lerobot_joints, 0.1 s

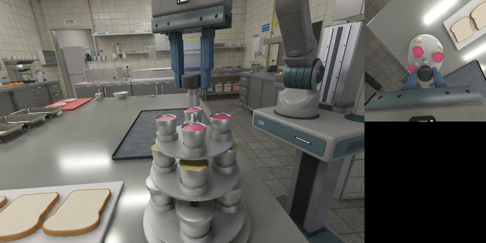R joints -20 37 6 62 -3 81 -18, 618 247 1138, 0 1 -100, 69 -72 0, 36. Torso joints 545. Camera 728 522 1170, -29 -90 -33, -95 32 -5
{"j1.pos": -20.5, "j2.pos": 36.8, "j3.pos": 6.1, "j4.pos": 62.2, "j5.pos": -3.4, "j6.pos": 80.7, "j7.pos": -18.1, "grip.pos": 33, "t1.pos": 545.4}

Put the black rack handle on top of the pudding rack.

{"j1.pos": -20.4, "j2.pos": 36.8, "j3.pos": 6.1, "j4.pos": 62.6, "j5.pos": -3.4, "j6.pos": 80.4, "j7.pos": -18.1, "grip.pos": 0, "t1.pos": 545.3}
